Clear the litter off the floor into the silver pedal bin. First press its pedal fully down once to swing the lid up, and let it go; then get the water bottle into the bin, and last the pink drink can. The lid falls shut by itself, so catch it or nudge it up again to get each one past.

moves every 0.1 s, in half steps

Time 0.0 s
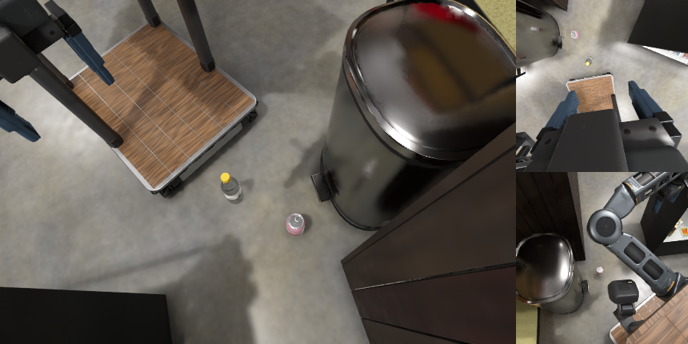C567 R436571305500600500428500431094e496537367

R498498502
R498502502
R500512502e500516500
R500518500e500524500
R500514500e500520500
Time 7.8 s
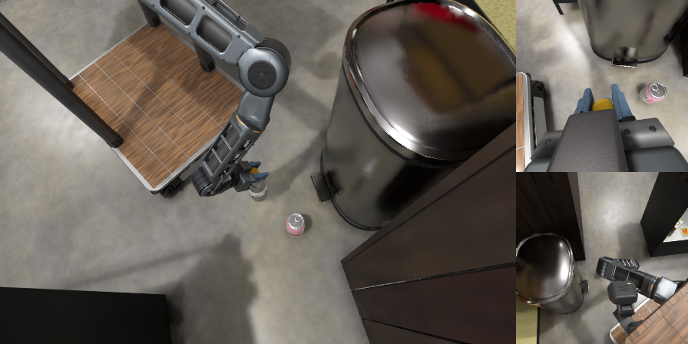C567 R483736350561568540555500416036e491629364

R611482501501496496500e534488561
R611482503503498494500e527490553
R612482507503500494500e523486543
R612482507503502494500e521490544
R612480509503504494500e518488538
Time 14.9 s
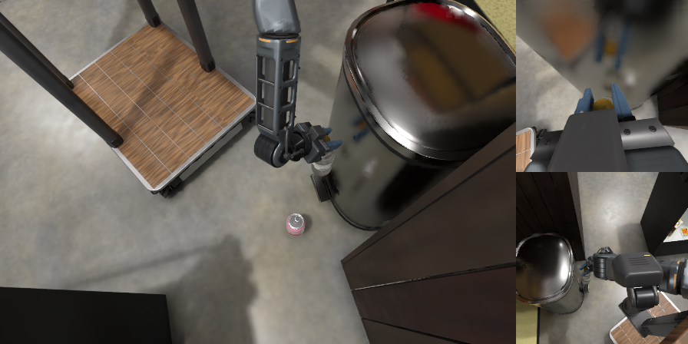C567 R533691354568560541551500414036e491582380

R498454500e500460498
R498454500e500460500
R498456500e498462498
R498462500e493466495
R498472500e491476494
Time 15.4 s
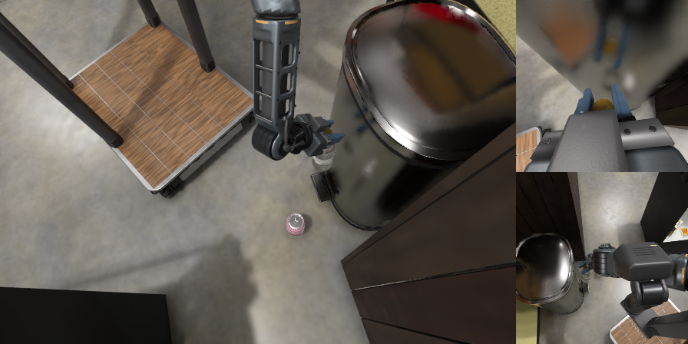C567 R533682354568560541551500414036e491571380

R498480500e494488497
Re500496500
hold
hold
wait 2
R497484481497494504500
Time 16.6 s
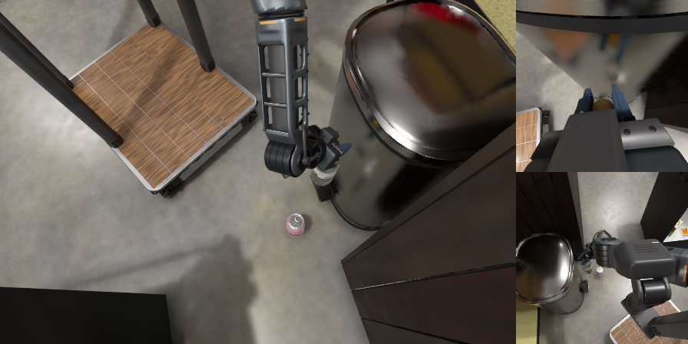C567 R534673340556568547565500424036e489566371

R528454430488478512500
R535454439488478510500
R538454456490482509500
R537456476493486507500
R533456496
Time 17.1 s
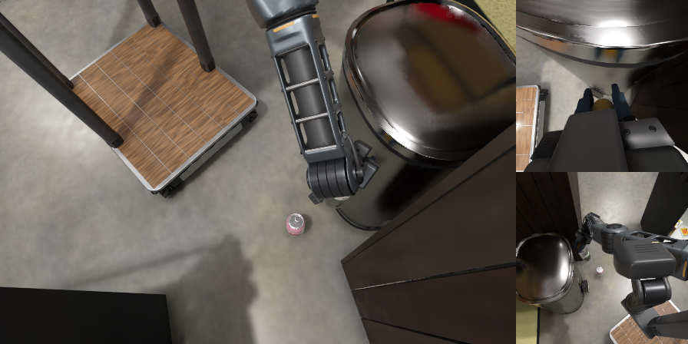C567 R543663326540577550577501437036e486562360

R527460509
R520466514498500500500
R512474510
R509480508
R509482508
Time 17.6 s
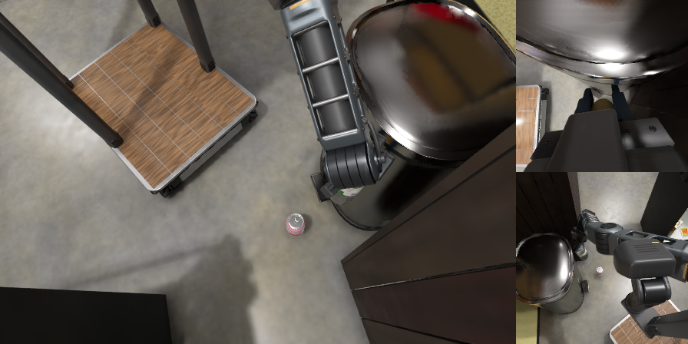C567 R547658327538579548577501437036e491558364

hold
hold
R505468505
R504448503
R502434502
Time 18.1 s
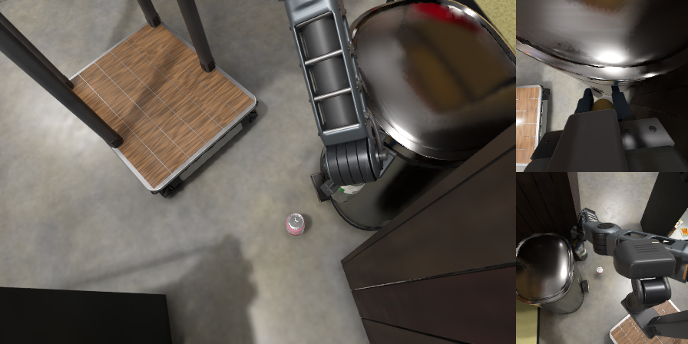C567 R547654327539579548578501437036e494555366

R501426506498498498500
R503416509495498503500
R508410512493498505500e542448554
R516406513491498505500
R524404516491498505500
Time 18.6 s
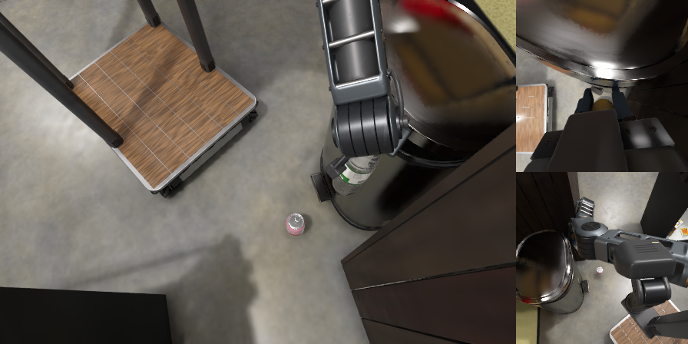C567 R547634327536582544577500436036e504541378

R531406520493496505500e524458547
R537408521495496505500e516484549
R545414522495496503500e508506548
R549416523496496501500e503514541
R549426525e501508529
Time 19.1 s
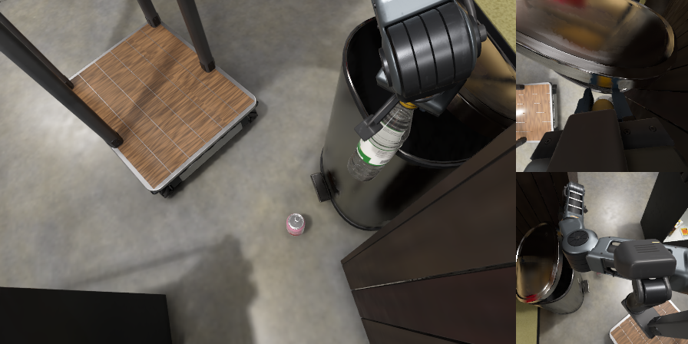C567 R554610329532586539577500436036e509536390

R545436524498496500500e503502517
R537446519e503502507
R532456516e499506504
R519470509
hold
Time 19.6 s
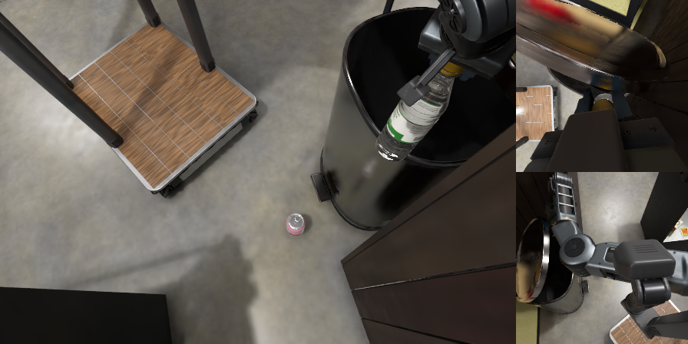C567 R563599333532587538578499437036e509537393

hold
hold
R515478509512500492500
R528464515523502484500e498488473
R526468517526506478500
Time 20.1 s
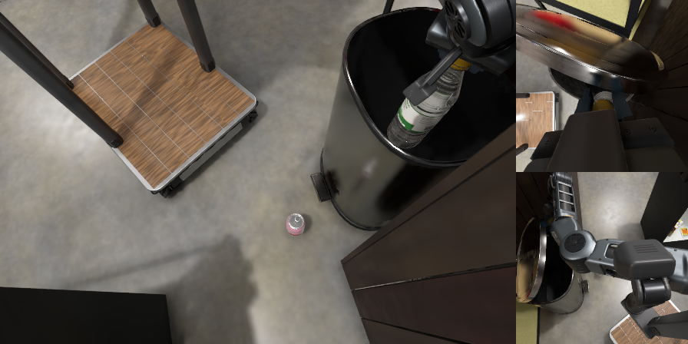C567 R567596334537581545577500436036e509535390

R514484513526510476500
R509494510529512474500
R503500507527512474500
R497514508526512476500e496502477
R490530509526510476500e494498466
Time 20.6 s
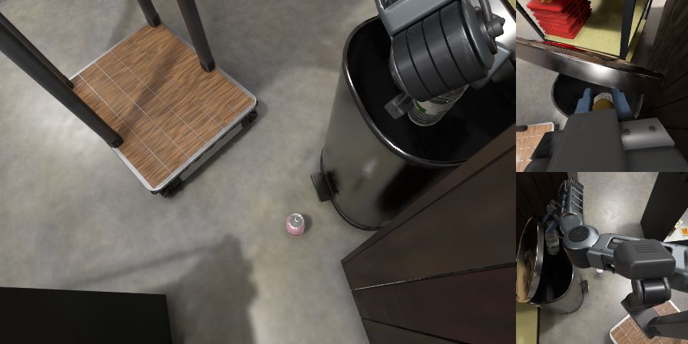C567 R569596337559557557570500428036e508535386

R484546509525508474500e490504452
R478556510525504474500e480514438
R476568510522502479500e473536434
R477572506515500482500
R479578506510500488500
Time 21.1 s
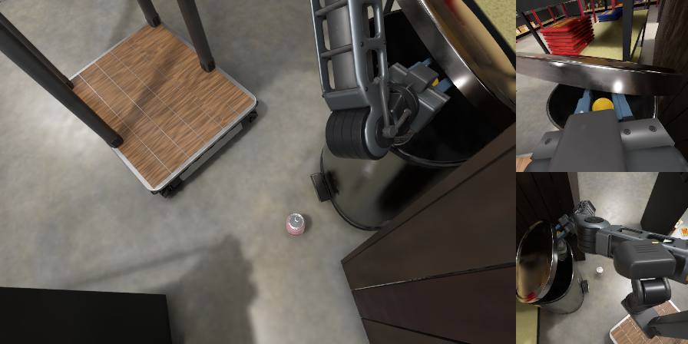C567 R565614339571531564567500426036e502542372

R481578505508500491500
R483570503505500495500
R487556502503500496500
R495530503
hold
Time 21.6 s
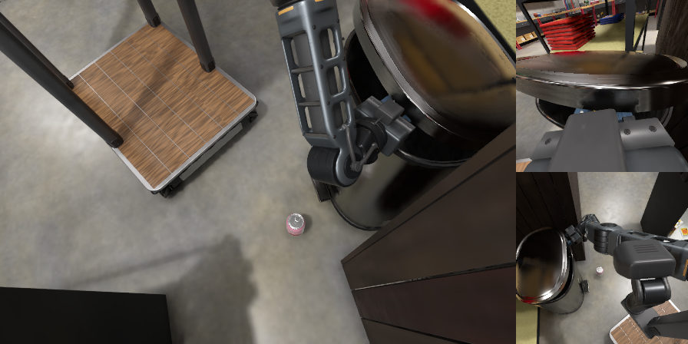C567 R561632340572524565567500426036e492557364

hold
hold
R496494499500498500529
hold
R496494499500500500500
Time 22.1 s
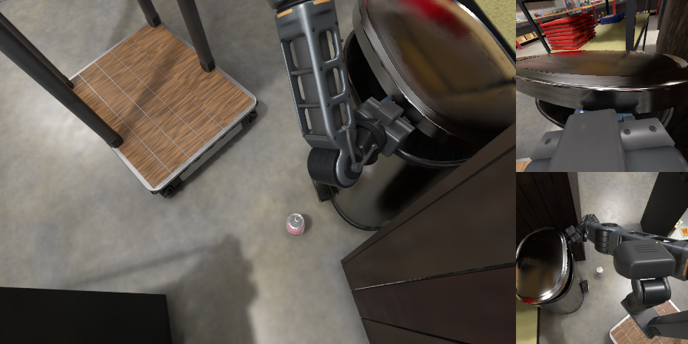C567 R561632340572524565567500426039e491557363

hold
hold
hold
R500498500500500500530
R497504495
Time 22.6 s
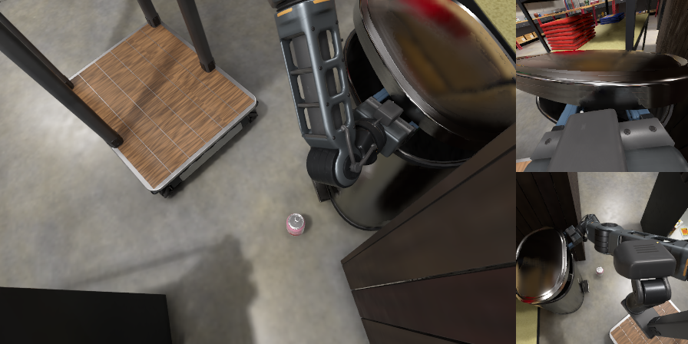C567 R561632340572524565567500426073e491557363

R490510490498500502500
R485516483
R481520479495500503500
R472526473495500505500
R465526468493500507500
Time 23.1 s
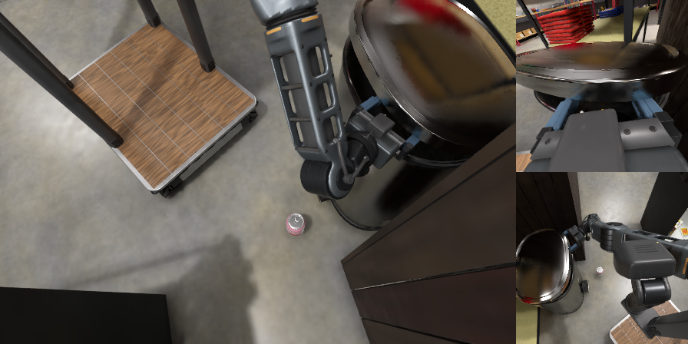C567 R557638335571528565567501426094e486561359

R454524462488500510500
R444520460486500512500
R435514454486500512500
R425512451488502512500
R421524454490508510500
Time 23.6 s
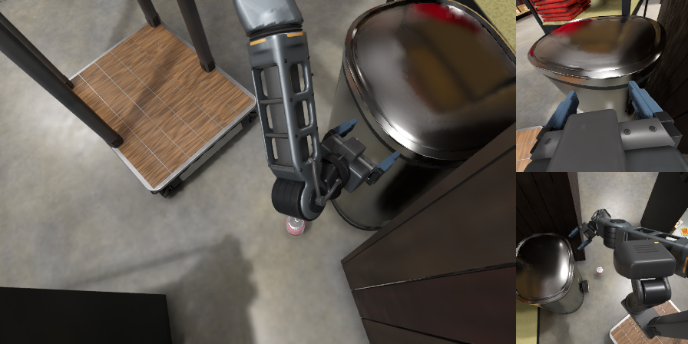C567 R542644324567543561567500426094e484561355

R417540461495514507500e481522495
R416558469495522507500e479532505
R419568478492530509500
R427572488492534511500
R432572492492536513500
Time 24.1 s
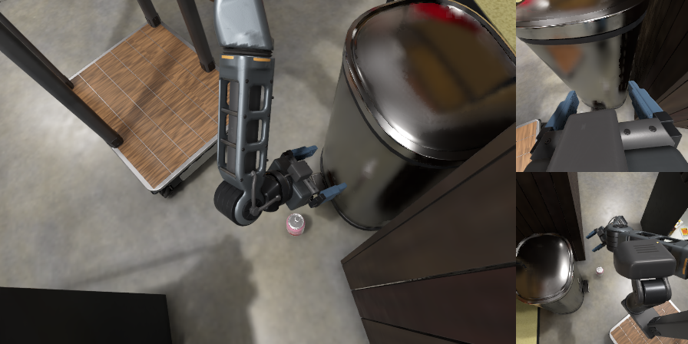C567 R520660316575552542549500413094e481567357

R436572495493536515500
R438570497493536515500
R441568500495534515500
R443568500495534517500e494524525
R447566501497532518500
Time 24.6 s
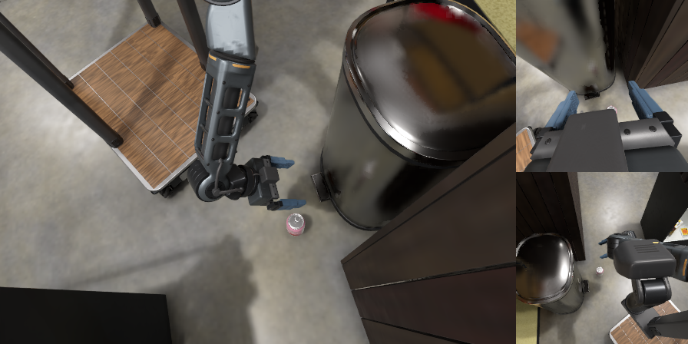C567 R506678316576562517521500402094e479573363

R451564502497530518500
R462560500497528516500
R471556501500522514500
R489548502500516510500
R504538501499510506500
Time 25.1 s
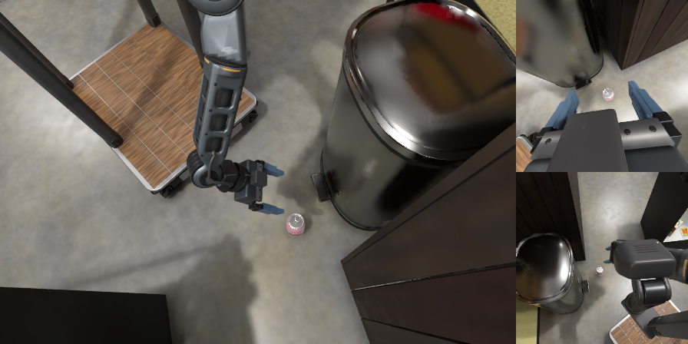C567 R496696316568574497495500400094e476579366

R506522501
hold
hold
hold
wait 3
R502496500
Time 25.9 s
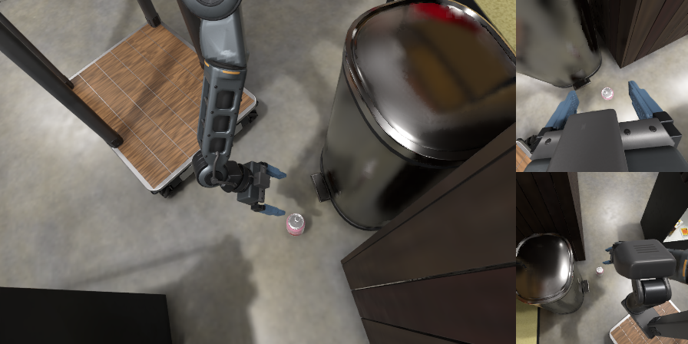C567 R496699316567574496494500400094e474580366

hold
R500496502
hold
hold
R500502500
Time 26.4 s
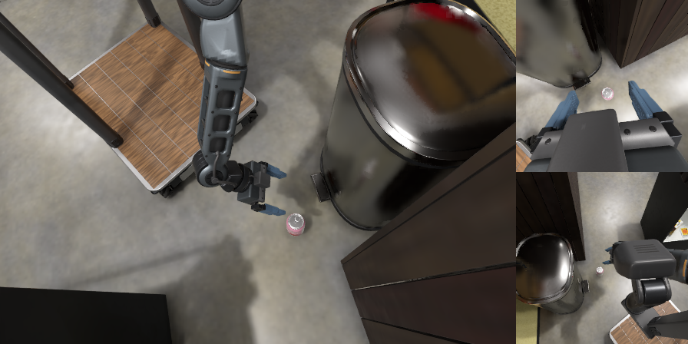C567 R497699316567574496494500400094e474580366

R500510500e499514504
R498518500e501524504
R498526502e504532503
R500532500e502536500
R500542500e498544500
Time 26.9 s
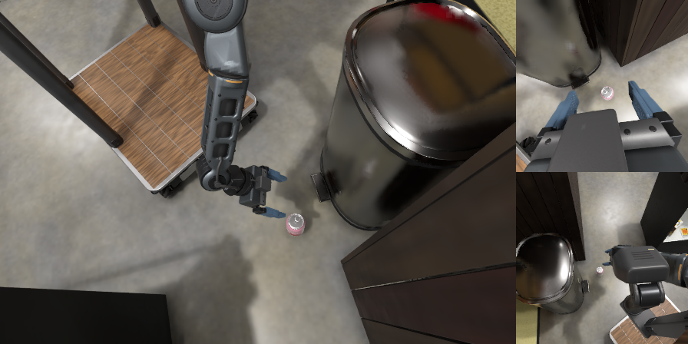C567 R497707316567574496494500400094e474587366

R498548500e492550499
R498550502e490550498
R500546502e494546499
R500540500e498542500
R498538500e500542500
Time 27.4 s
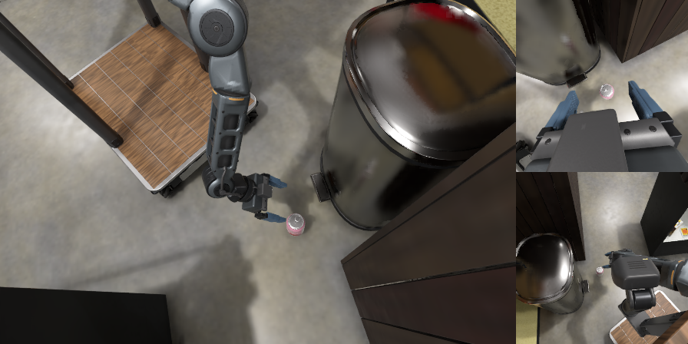C567 R497720316567574496494500400094e472600366

R500538500e500542500
R500538500e502540500
R500538500e502542500
R500540500e500544500
R500538500e502542500
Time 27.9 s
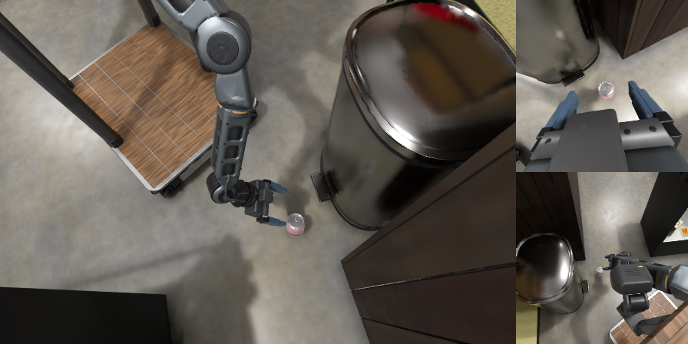C567 R497732316567574496494500400094e472611366

R500540500e502542500
R500542502e500544500
R498542502e498546502
R498538500e500542502
R500538500e500542500
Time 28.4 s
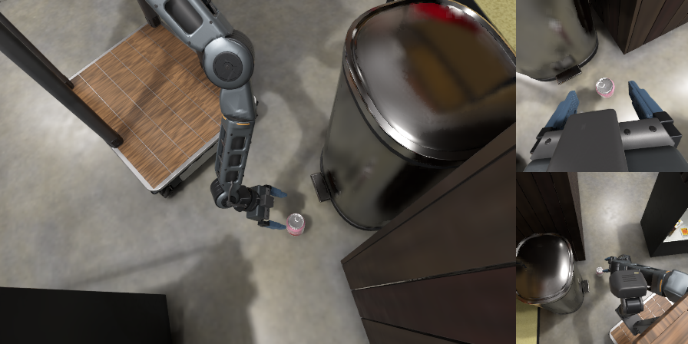C567 R497744316567574496494500400094e472623366

R500538500e500542500
R500540500e500542500
R500540500e500544500
R500542500e500544500
R500540500e500544500
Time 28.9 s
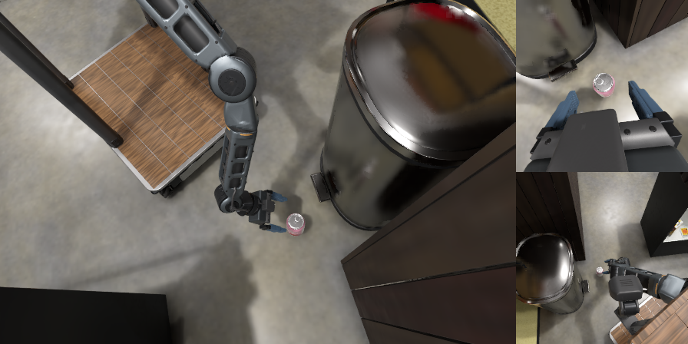C567 R497754316567574496494500400094e473635366

R500540500e500542500
R500540500e500544500
R500540502e500544500
R500536502e504540503
R500528500e510536504
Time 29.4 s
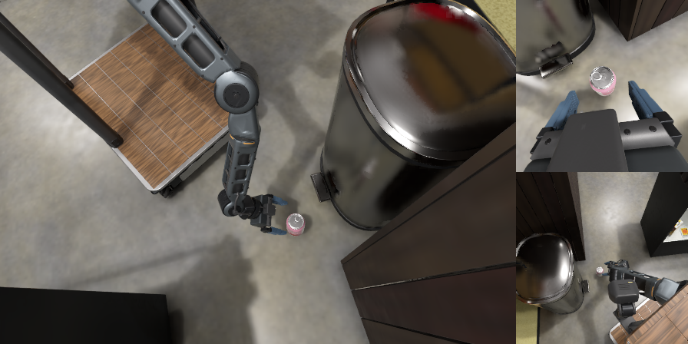C567 R497767316567574496494500400094e473647366

R500520500e510528502
R498512500e504516501
hold
hold
R504500501500502500500
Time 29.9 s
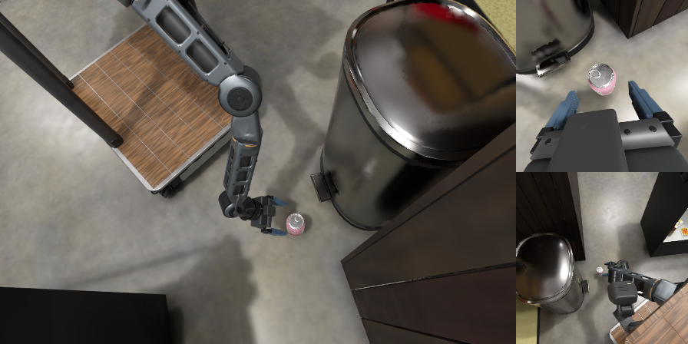C567 R497769316567574495493500400094e474650366

R518512501500508500500
R536524500500514498496
R547534498500520498500
R549538496500522498500
R550538492499520496500
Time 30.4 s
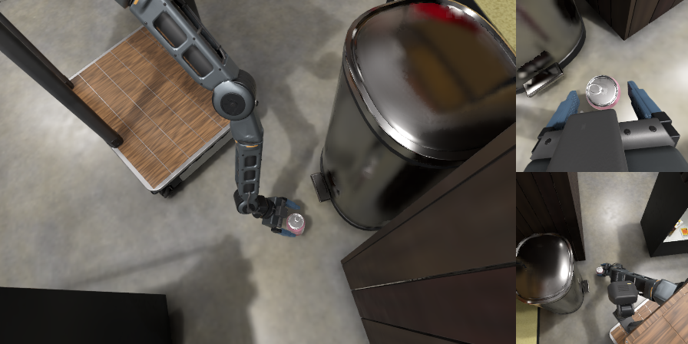C567 R508778315567573486478500402090e470654366

R542536491499518496496
R534528490498516498496
R526520490498512500496
R513508494500506500496
R502500498500502500496
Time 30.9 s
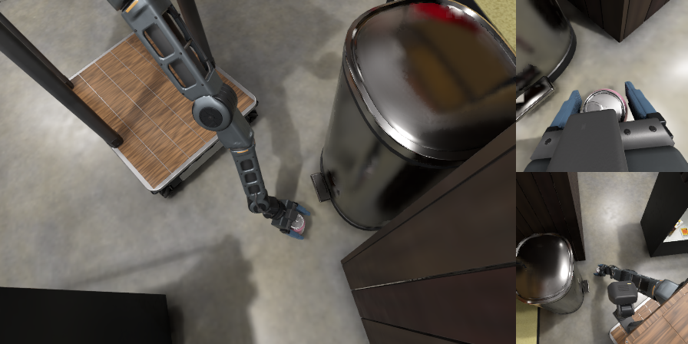C567 R515784313566572478468500405079e456662364

R500496500500500500496
R500496502500500500496
R500496502500500500496
R500496500500500498496
hold
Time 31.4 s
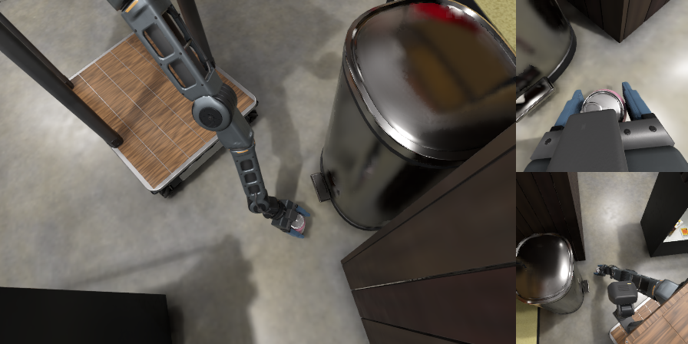C567 R514784313566572478468500405072e456662364

R498498502500500500496
R500496502
hold
hold
R499482496
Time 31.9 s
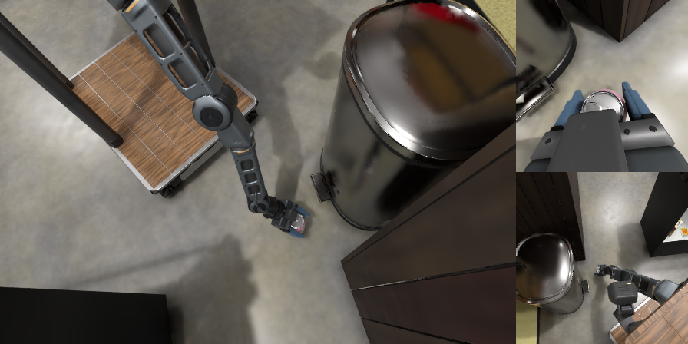C567 R514784313566572478468500405072e457662365

R499464494500500502500
R506444489501502506500e594432498
R510432488502502511500e595422502
R517420483503500517500e596424519
R524414476504500523500e590432542
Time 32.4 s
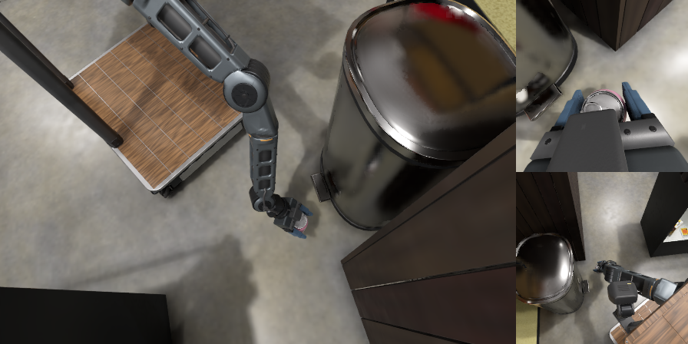C567 R516770310560577479467499405072e479646366

R533408471504500525500e577436546
R538404470503498527500e567434538
R537408474503496527500e554440526
R534416477504494525500e539452519
R530420481504490523500e530460517
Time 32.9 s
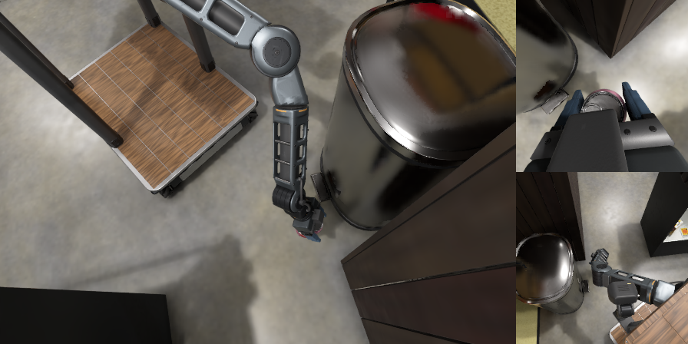C567 R525746303539591485472496404072e495630375

R529418483503486521500e527460509
R531410485503482519500
R532402489503476519500
R529398495502468514500
R526398500500464510500
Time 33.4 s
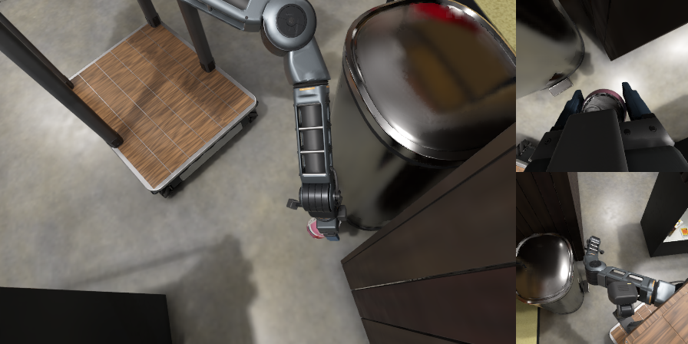C567 R532725301527596493491496400072e502616377

R521404506501464504500
R518412511502462500500
R514418515503462496500
R511424518503462492500
R509430520506464491500e507484507
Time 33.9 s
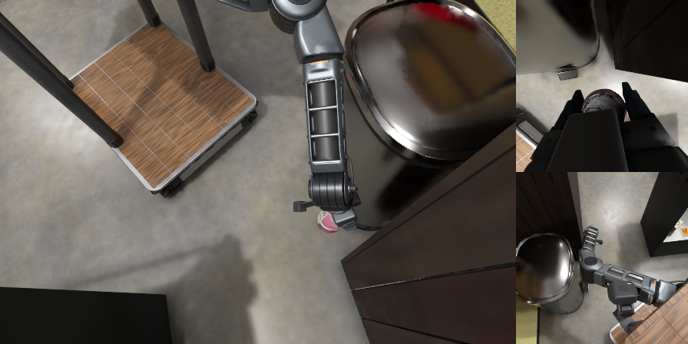C567 R537701304529596506529497404072e507602379

R508434522508464489500e501508516
R508436526508464487500e502508513
R508438526508466487500e501504504
R507438528510466488500e500504500
R507438530511466486500e500500498
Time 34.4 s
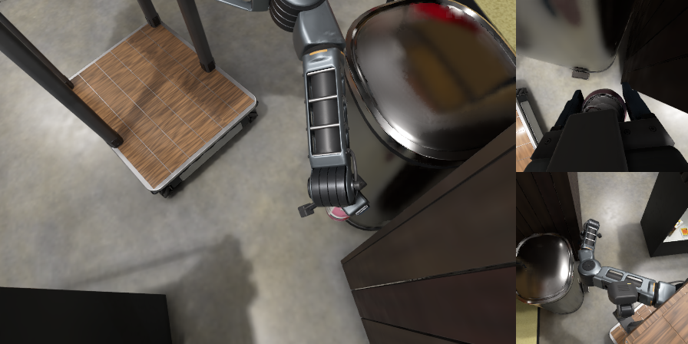C567 R540685311535591524558500418072e508603382

R507440530513468486500e499498494
R509436532515468486500e499492492
R508434534515468486500e500490488
R512430535515470486500e500492488
R515430531514476488500e499498494
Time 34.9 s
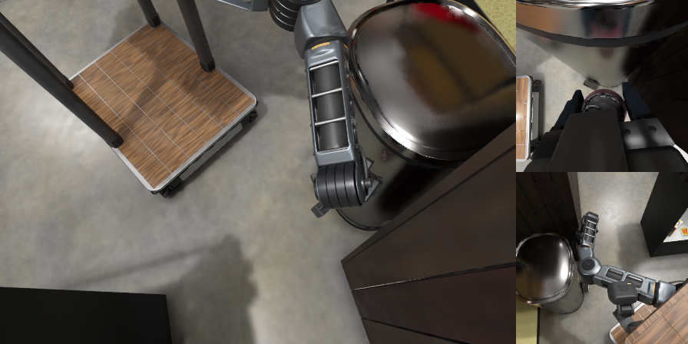C567 R543668320536582545579500438072e508601381

R516434527512482492500e498506500
R519444521e500508510
R521456518e502508514
R520466516e502508513
R514474513e501506508
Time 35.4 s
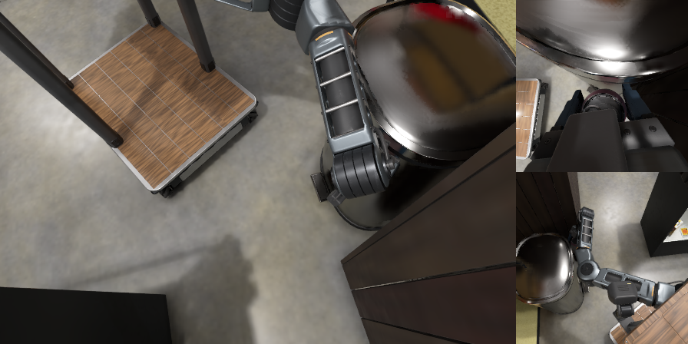C567 R548657325535579550582500442072e508603383

R507484507
hold
hold
hold
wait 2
R505494507e499492496
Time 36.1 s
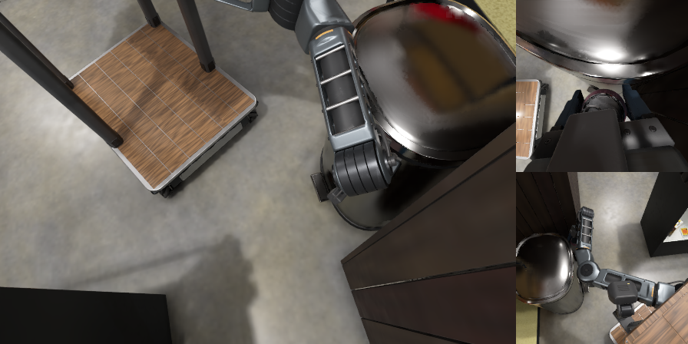C567 R548657325535580549581501441072e508604384

Re499488496
Re497488495
Re496488497
Re497486495
Re497484495
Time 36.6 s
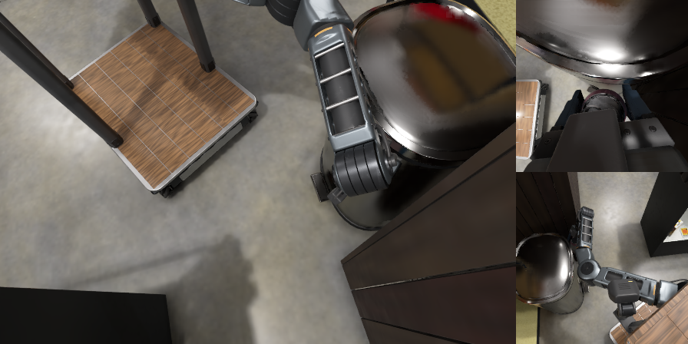C567 R548657325535580550581501441072e507601383

Re495482495
Re493480495
Re493480493
Re493480493
Re493478493
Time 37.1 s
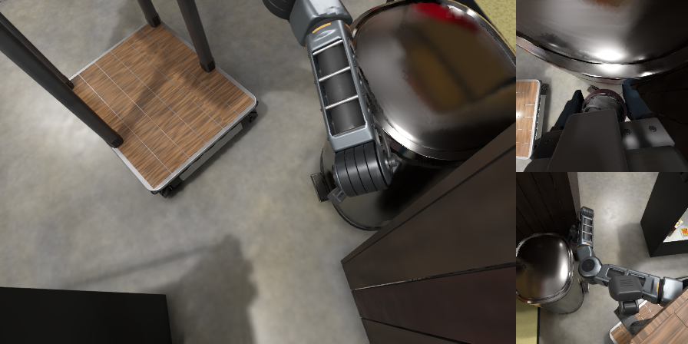C567 R548657325535579550581501442072e505596382

Re491476492
Re491476490
Re491476490
Re491476490
Re490476490
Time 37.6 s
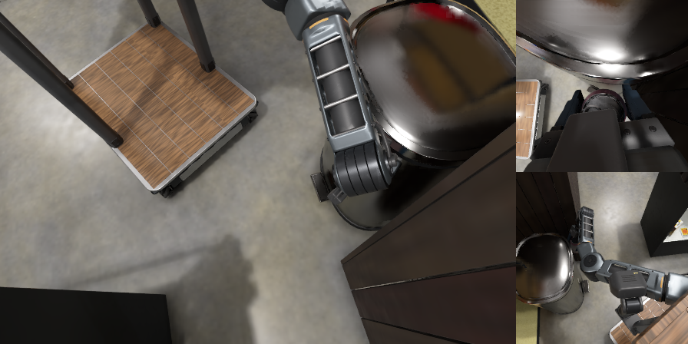C567 R548657325535580550581501442072e503589380

Re488476488
Re488474488
Re488474486
Re488474486
Re486476485
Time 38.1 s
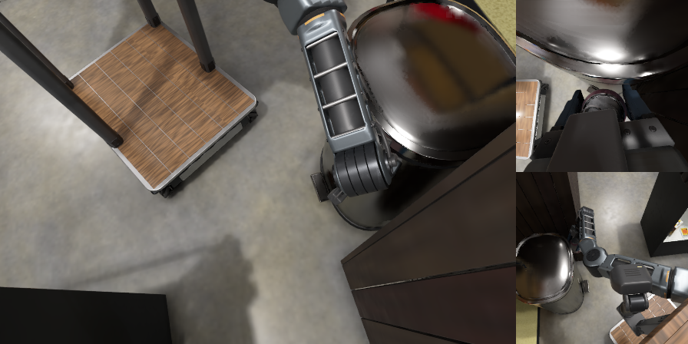C567 R548657325535579550581501442072e500582377

Re488478486
Re490480486
Re490482488
Re490484488
R503494509e492486488
